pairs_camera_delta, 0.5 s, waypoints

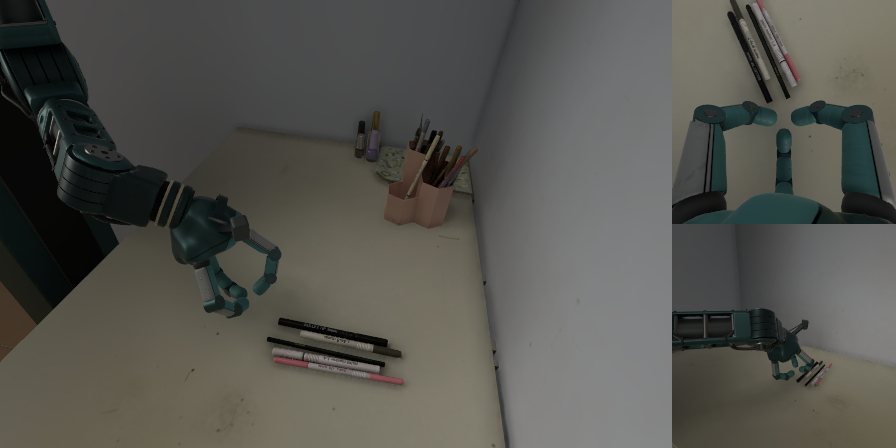R -121 108 506, 41 84 36, -86 49 -16, 20, tips 0 -18 136, 16 9 136, -16 9 136. Camera 479, 5 -77 -64

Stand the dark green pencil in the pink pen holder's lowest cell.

position x=-3 y=+31 z=+3 rotation rx=+23.8 ry=+27.1 rz=+9.7 grip=+1 thumb thumb_x=+0 thumb_y=+0 thumb_z=+0 index index_x=+1 index_y=+0 index_z=+0 middle middle_x=-1 middle_y=+0 middle_z=+0
